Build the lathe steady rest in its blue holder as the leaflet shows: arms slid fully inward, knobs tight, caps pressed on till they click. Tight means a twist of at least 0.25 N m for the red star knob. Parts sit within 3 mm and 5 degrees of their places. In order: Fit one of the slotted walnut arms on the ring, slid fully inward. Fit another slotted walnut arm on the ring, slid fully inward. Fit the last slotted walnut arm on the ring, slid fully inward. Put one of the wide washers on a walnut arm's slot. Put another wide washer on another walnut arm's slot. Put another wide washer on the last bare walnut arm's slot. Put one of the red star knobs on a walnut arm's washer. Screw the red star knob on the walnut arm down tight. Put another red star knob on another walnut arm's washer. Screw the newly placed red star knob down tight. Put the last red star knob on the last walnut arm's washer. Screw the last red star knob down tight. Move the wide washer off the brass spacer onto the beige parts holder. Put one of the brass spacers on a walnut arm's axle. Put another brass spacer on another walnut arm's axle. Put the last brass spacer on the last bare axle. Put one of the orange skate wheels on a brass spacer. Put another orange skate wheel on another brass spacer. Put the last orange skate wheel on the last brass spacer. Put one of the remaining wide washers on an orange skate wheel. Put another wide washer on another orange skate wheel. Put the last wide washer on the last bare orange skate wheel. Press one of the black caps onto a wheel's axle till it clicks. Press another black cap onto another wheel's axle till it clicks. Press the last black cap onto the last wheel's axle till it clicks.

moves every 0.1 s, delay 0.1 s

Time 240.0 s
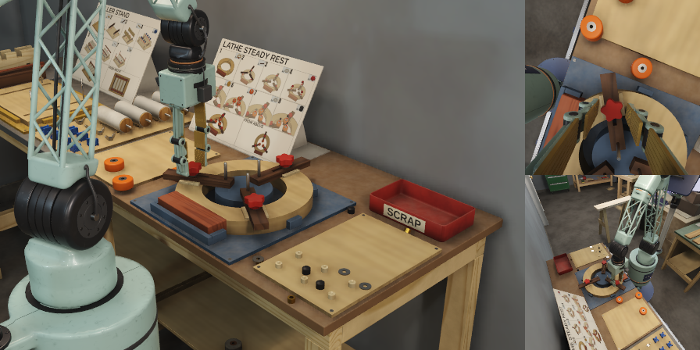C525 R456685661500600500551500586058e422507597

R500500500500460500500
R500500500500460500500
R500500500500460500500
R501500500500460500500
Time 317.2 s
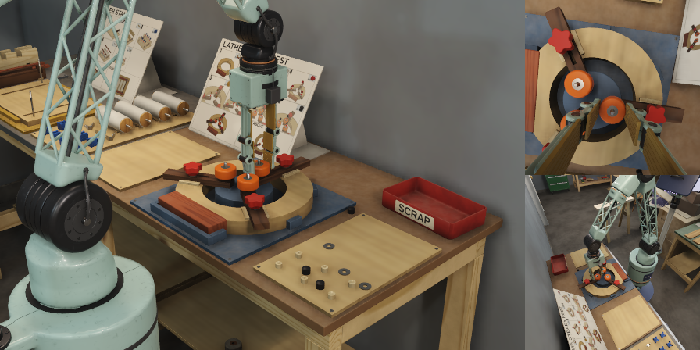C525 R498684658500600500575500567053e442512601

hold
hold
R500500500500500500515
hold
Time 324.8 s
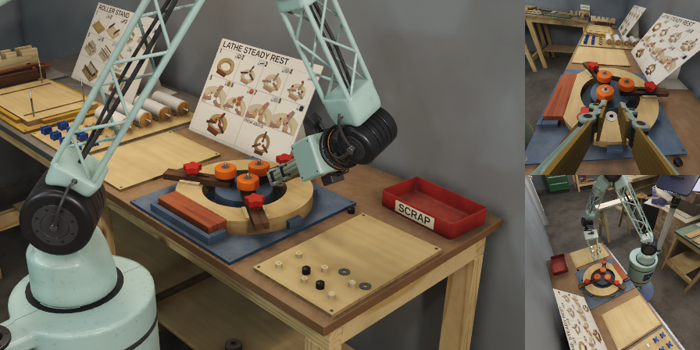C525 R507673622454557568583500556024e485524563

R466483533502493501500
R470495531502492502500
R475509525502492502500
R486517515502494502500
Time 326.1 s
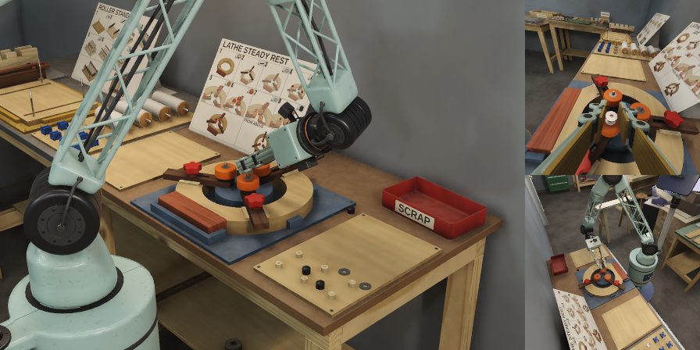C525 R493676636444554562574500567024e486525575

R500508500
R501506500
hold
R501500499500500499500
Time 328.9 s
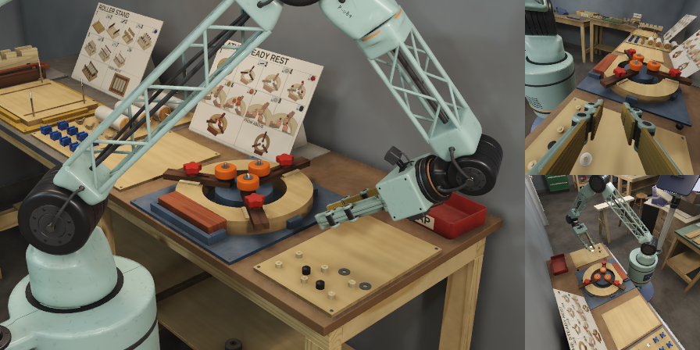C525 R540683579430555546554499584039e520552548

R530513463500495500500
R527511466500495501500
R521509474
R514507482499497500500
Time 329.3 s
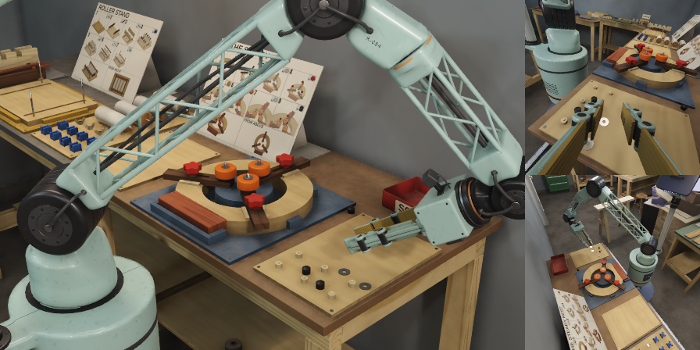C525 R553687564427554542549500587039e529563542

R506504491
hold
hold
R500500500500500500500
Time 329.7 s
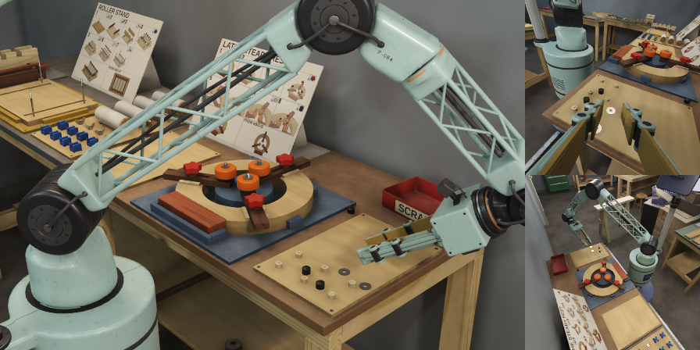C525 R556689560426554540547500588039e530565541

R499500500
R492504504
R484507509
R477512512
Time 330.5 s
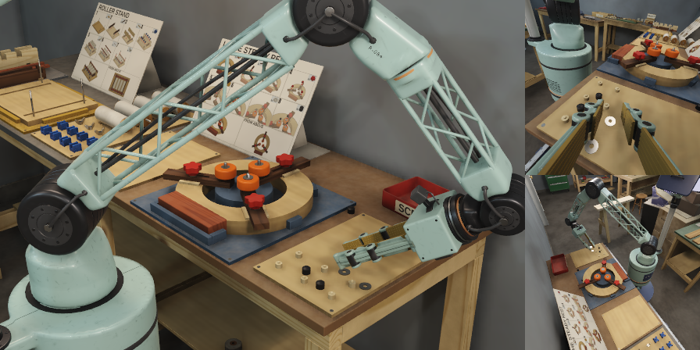C525 R544696567426554540547500588039e529564544

R500513500
R500507500
hold
R500502499500500499490
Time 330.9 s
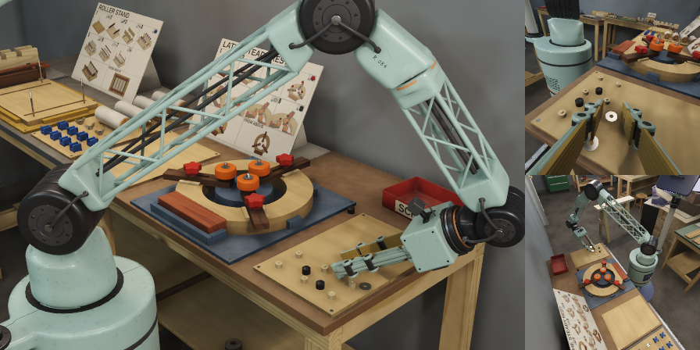C525 R544701567426554540547500588039e531566543

R500502500500500499490
R500502500499500499490
hold
R500502500500500499493
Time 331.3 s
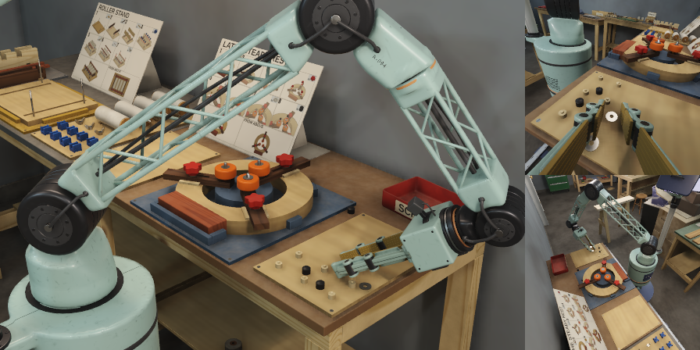C525 R544701567426554540547500588029e531565543

hold
hold
hold
R501499500
R501493500
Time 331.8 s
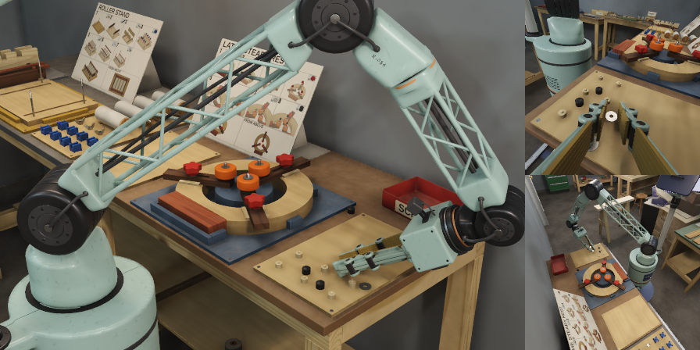C525 R544701567426554540547500588024e530565543

R500485500
R500479500
R500479500
R500483500
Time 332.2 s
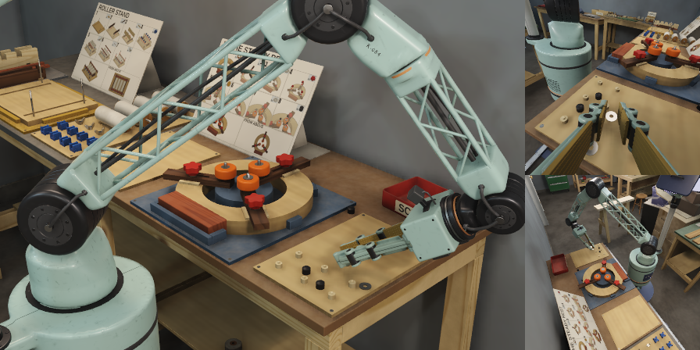C525 R544693567427555540548500588024e526560544

R500490500
R500496500
hold
hold
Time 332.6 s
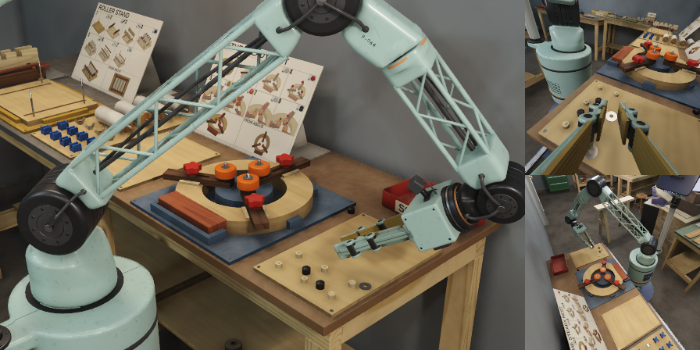C525 R544690567427555540547500588024e525559544

R496498508500500501500
R491495518500501501500
R485491529
R481488537500502500500
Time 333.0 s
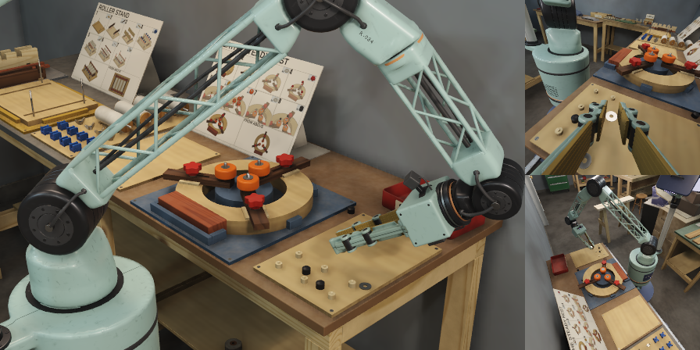C525 R540688574426554540548500588024e523556548

R479488543500503500500
R479487544
R479487545501503500500
R478486546501503500500
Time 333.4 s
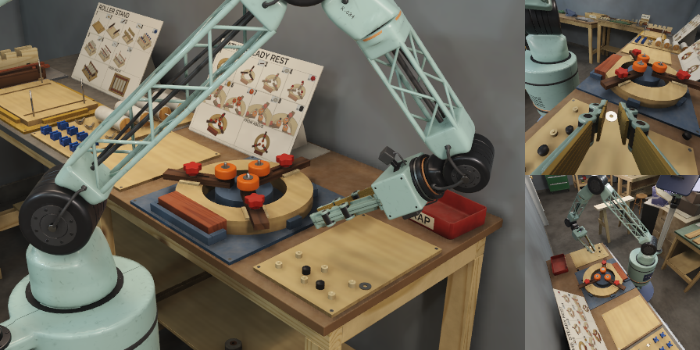C525 R531683593427554542551501586024e515547559

R478486545501504500500
R478486546501504500500
R478486545501503500500
R478487546501503500500
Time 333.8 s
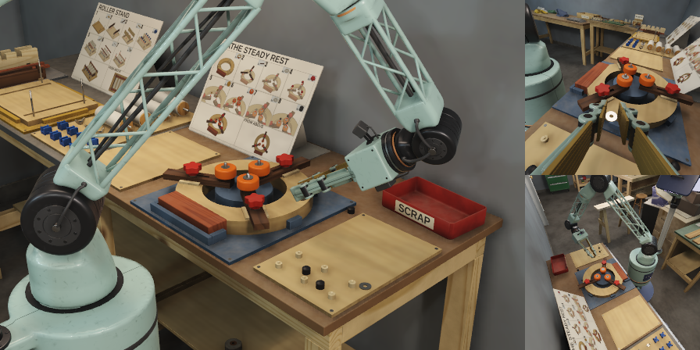C525 R521677613429555544553501584024e506539569

R478487545501504500500
R478486544501504500500
R478486545501504501500
R478487546502504501500
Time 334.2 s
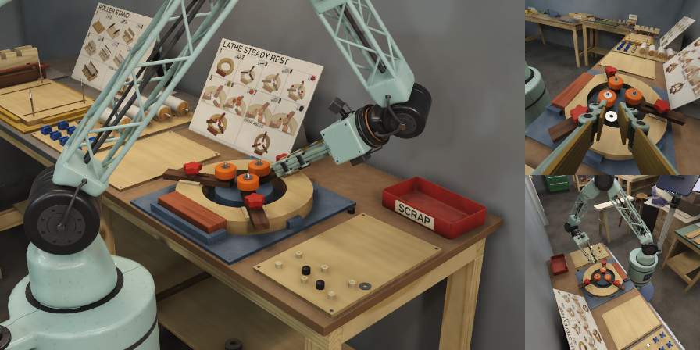C525 R513672630431555546556501583024e499534577

R478488546502504500500
R478491545502504500500
R481502540502504501500
R486515531501504501500
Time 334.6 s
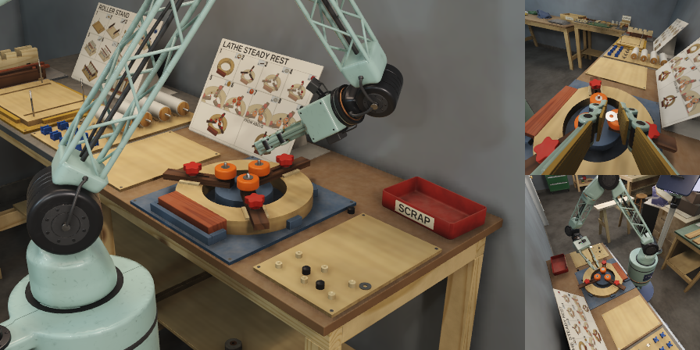C525 R502668651433555549559501580024e489529588

R492520518
R497517506502503500500
R501510500
hold
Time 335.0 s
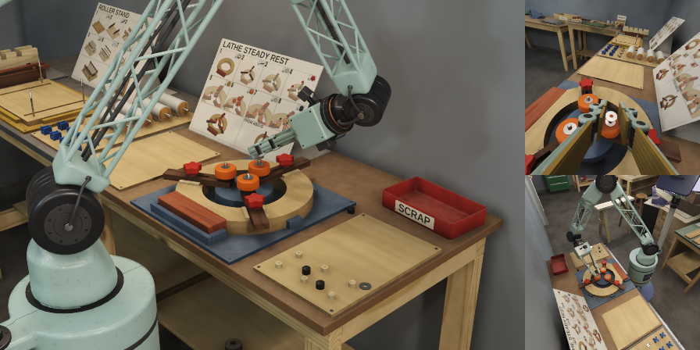C525 R500675656433554552561500579024e492532591

R500501500
hold
hold
R500503500
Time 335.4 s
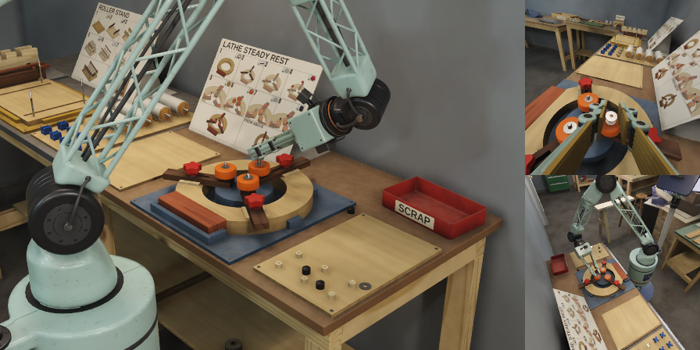C525 R500676656434554553562500578024e492532591

R500507501
R500509501499500500500
R500508500
hold
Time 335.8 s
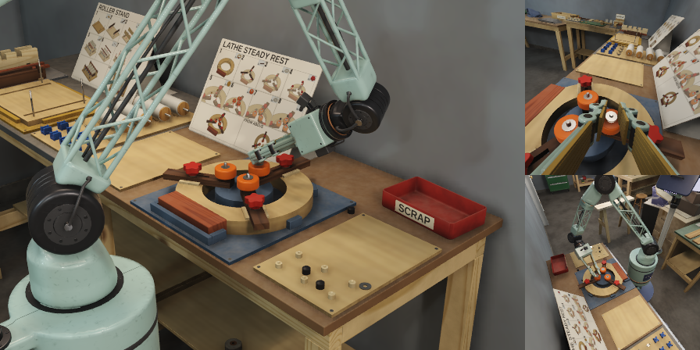C525 R500678656434554552562500578024e494534592

R501501500500500499500
hold
R500500500
R500500500500500500510
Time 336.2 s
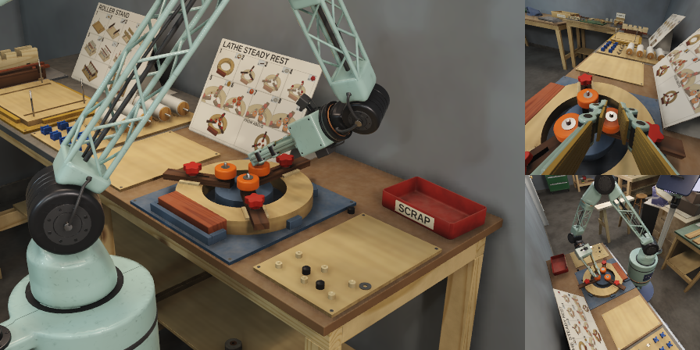C525 R500679656434555552562500578024e494534592

hold
hold
hold
R500499500500500500505
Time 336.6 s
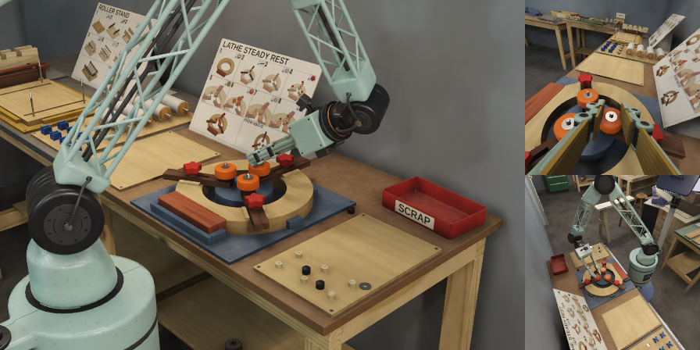C525 R500679656434555552562500578034e494534592

R500490500
R501481498500499500500
R508476487500497500500
R516478474500496500500
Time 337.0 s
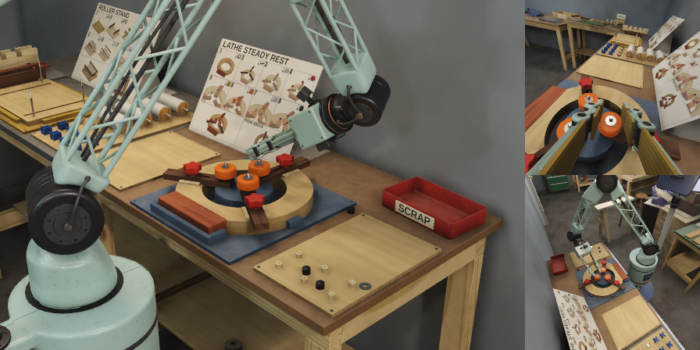C525 R500673655434555551561500579039e492532591

R522488463500495500500
R526500458500495500500
R528509456500495501500
R527510455499495501500
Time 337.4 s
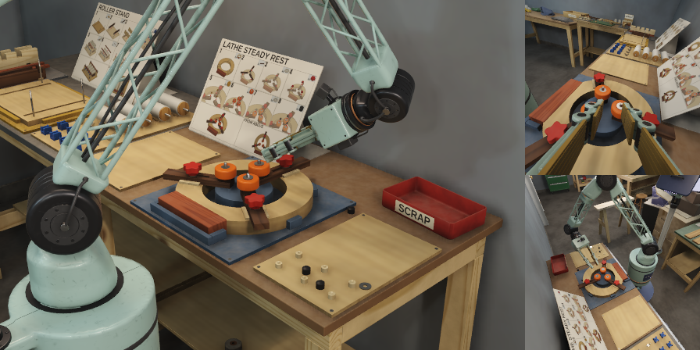C525 R510670639432556548557499582039e493531583

R528511455499495501500
R527510455499495500500
R527511455499495500500
R527510455499495500500
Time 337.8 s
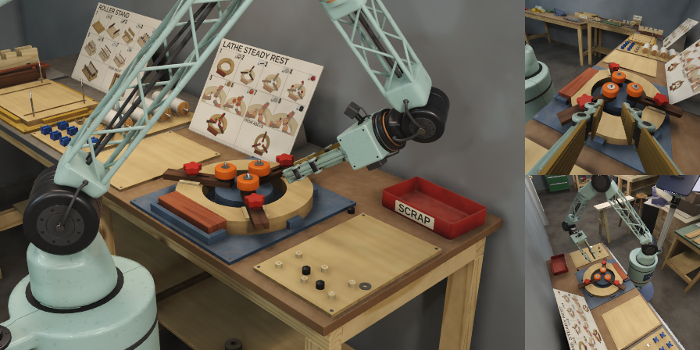C525 R522674620429555544552499585039e503538574

R528511455499495500500
R527510455499495500500
R527511455499494500500
R527511455499494500500
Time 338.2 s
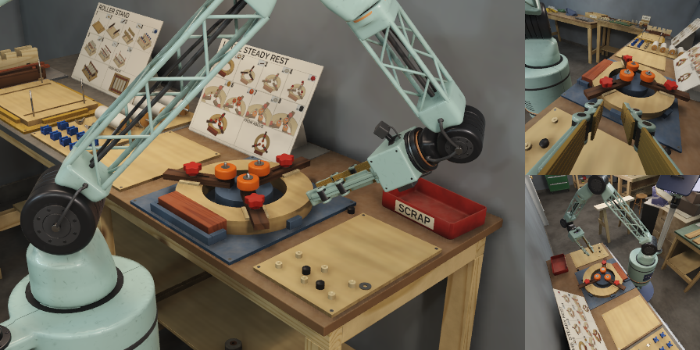C525 R536678598426555539546499589039e515547563

R527511455498495500500
R527511455498495500500
R527511455499495501500
R527511455499495501500
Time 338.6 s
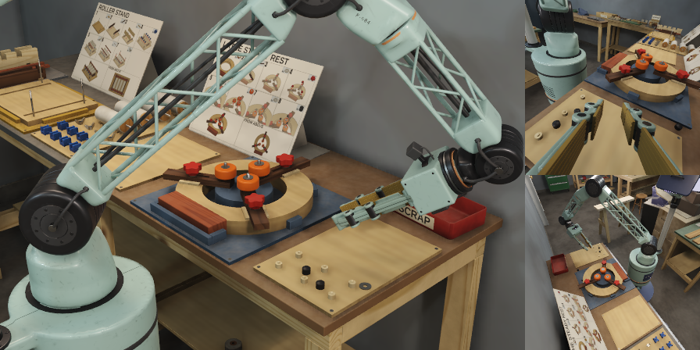C525 R547682581424555535541499591039e522554557

R527511454499495501500
R527510456500495500500
R526511458500495500500
R523510461499495501500
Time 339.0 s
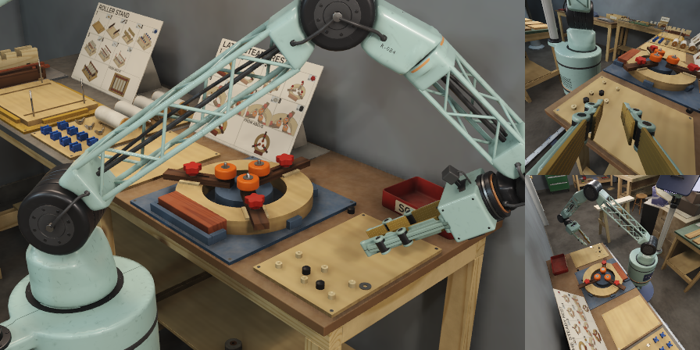C525 R559686561422555531536499593039e531565547

R517508470499496501500
R511505481
R505503490499498500500
hold
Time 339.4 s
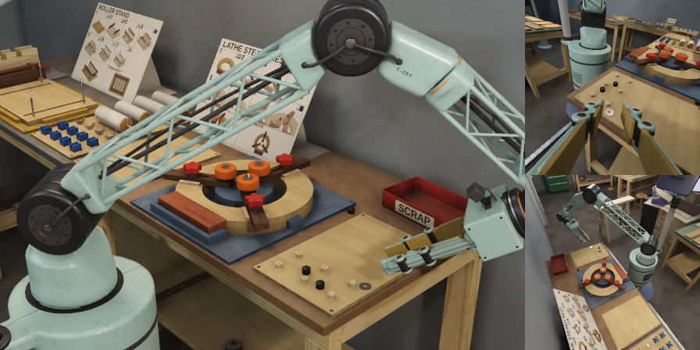C525 R566688550421554528533499595039e537574541

hold
hold
R490504503
R481508506
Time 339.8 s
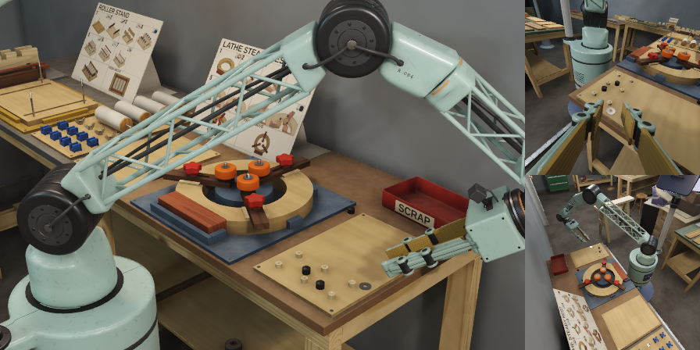C525 R565689550420554527532500595039e537575541

R474512508500499500500
R473516508
R481518506500499499500
R492518503
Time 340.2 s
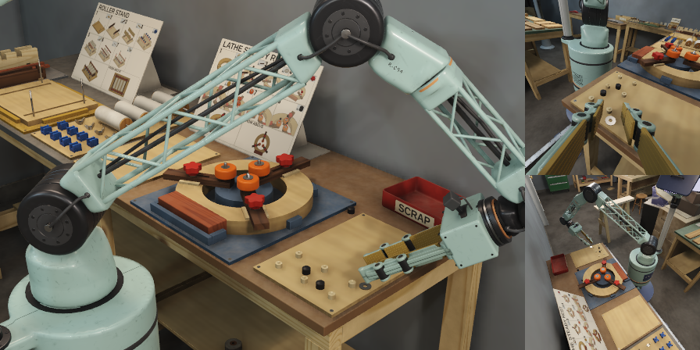C525 R554695553420554526531500595039e535571543

R499516501
R500513500
R500508500
hold
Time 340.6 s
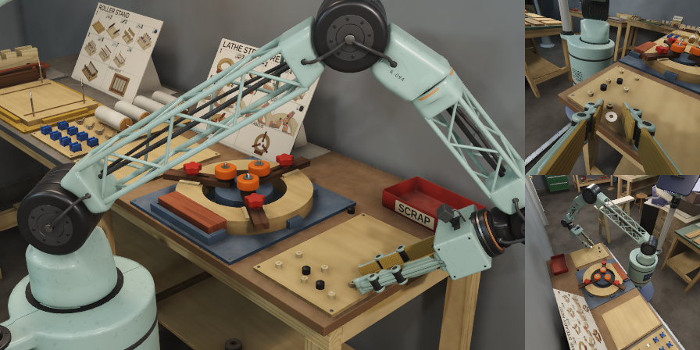C525 R553701554420554526530500595039e536573543

R500502500499500499490
R500502500500500499490
R500502500500500499490
R500502500500500500490
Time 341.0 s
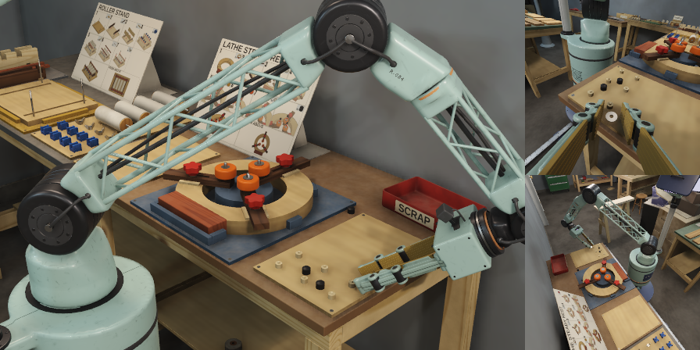C525 R553701553420554525530500595031e536573543

R500502501500500500492
hold
hold
R500502500
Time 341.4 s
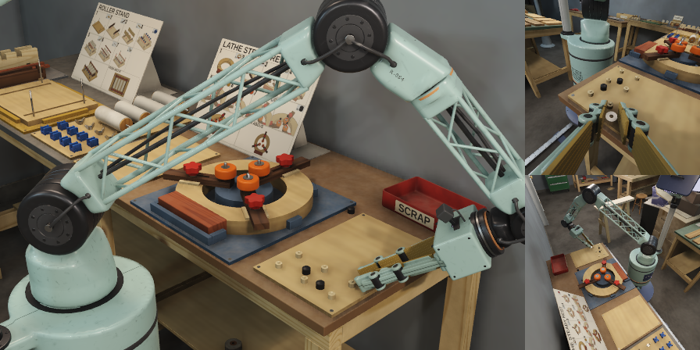C525 R553701554420554525530500595024e536573544

R500499500
R500493500
R500484500
R500479500
R500480500
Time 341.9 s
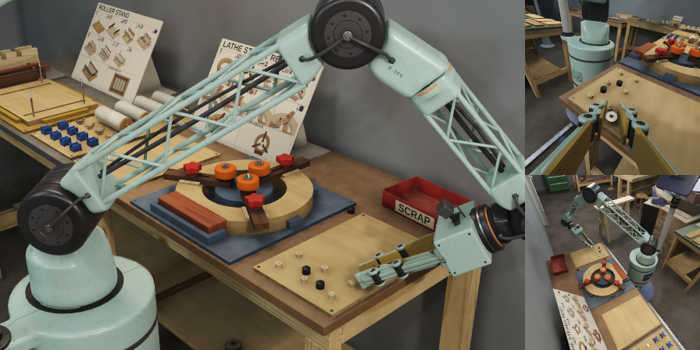C525 R553696554420555525530500595024e534570544

R500483500
R500490500
R500496500
hold
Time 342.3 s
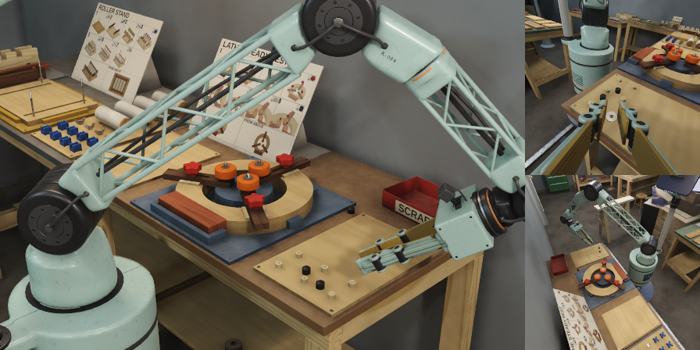C525 R553690554421555525530500595024e532567544

hold
hold
R494498509
R486495519500501500500
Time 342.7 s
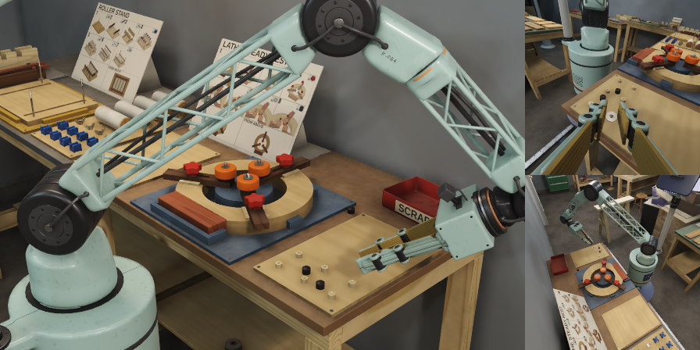C525 R553690554420555525530500595024e532567544

R478492530
R472490537500502500500
R469488543500503500500
R467487544
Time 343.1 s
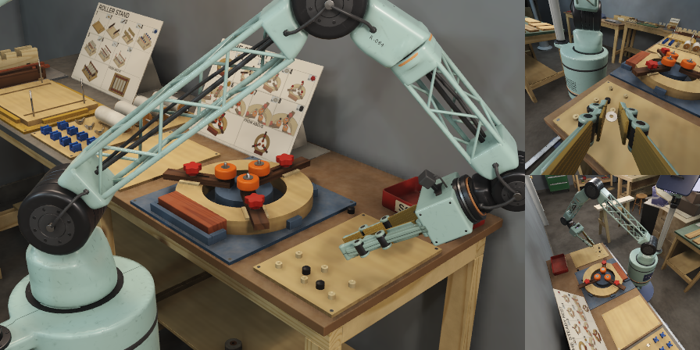C525 R544687566420554527532500595024e527560551

R468488544500503500500
R467488544500503500500
R467487544501503500500
R467487545501503500500
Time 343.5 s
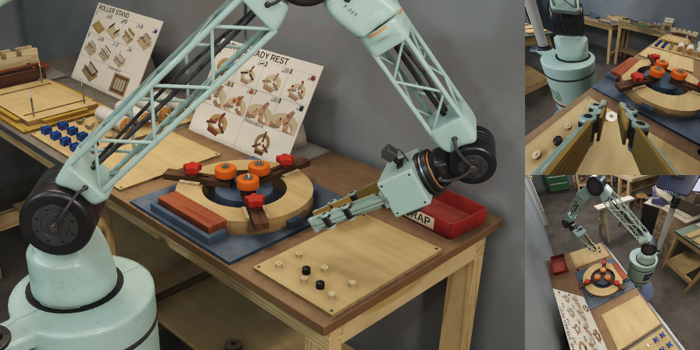C525 R528682587421555528535501594024e514546564

R468488545501503500500
R467488545501504500500
R467488544
R467487544501503501500
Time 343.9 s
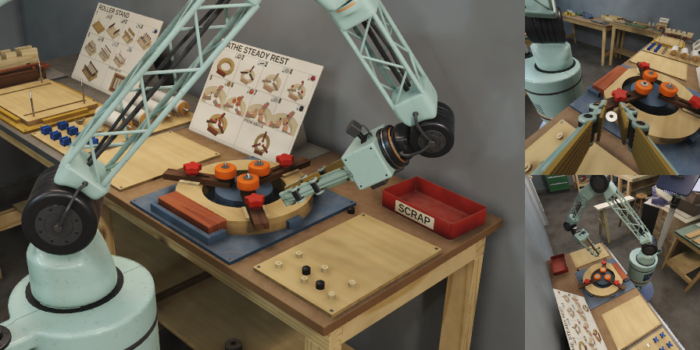C525 R513677607423555531538501593024e503537574

R468488545501504501500
R467487544502504500500
R467488544502504500500
R467488545
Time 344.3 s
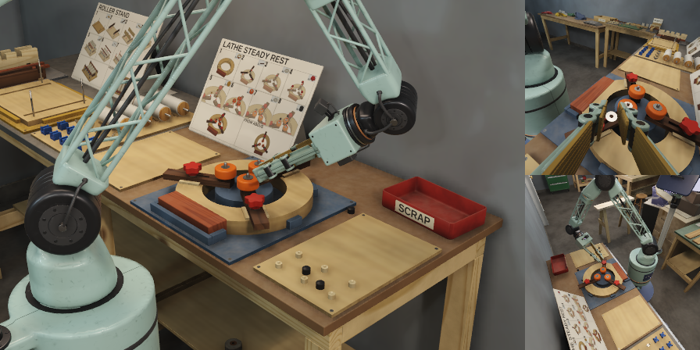C525 R501672624424555533540501592024e495532581

R468488545501504501500
R468491544
R470502540502504501500
R475514534502504501500
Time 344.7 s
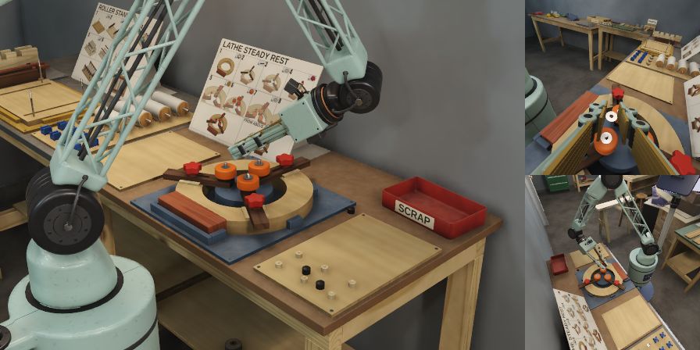C525 R486667643424556535543501590024e483526590

R486519520502504501500
R495519507
R501512500
hold
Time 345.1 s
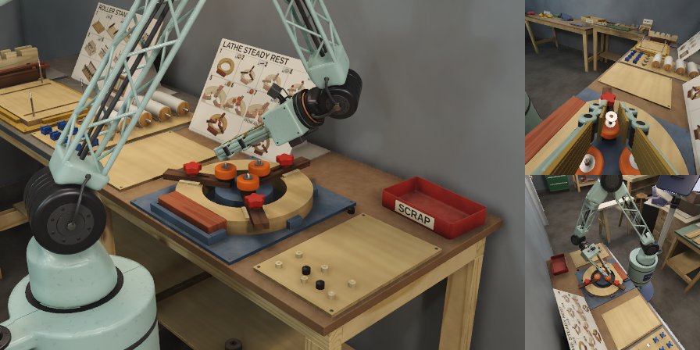C525 R479675652425554538545501589024e485529596

hold
R500500500500501499500
hold
R499501500
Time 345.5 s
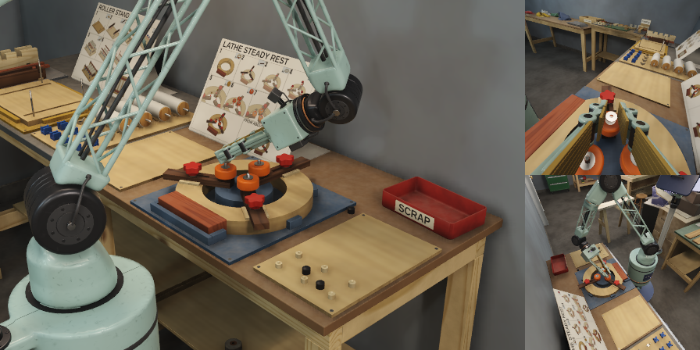C525 R479676653426554539547500588024e485529596

R500504500
R500506499
R500508500
R500508500
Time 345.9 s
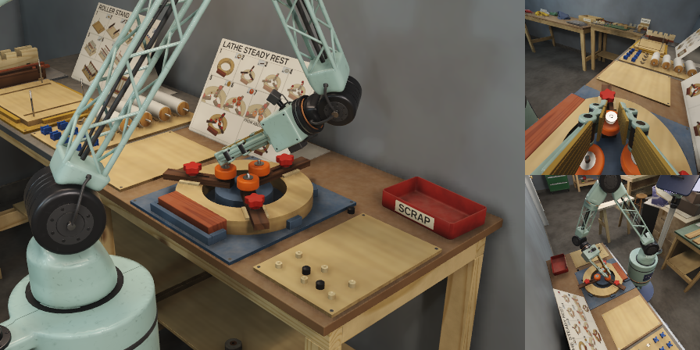C525 R479677652426554539547500588024e486530596

R500505500
hold
R500500500
hold
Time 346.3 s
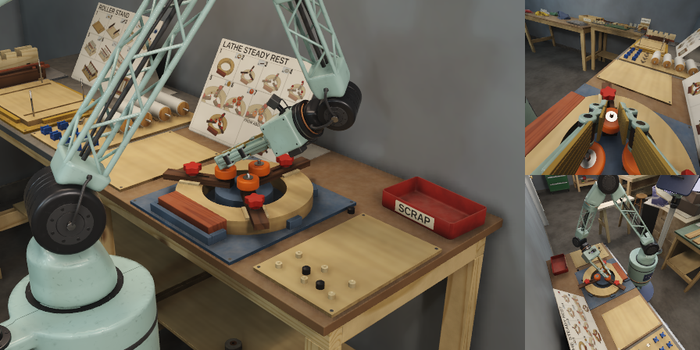C525 R479679652426554539547500588024e488531597

R500500500500500499510
hold
hold
hold
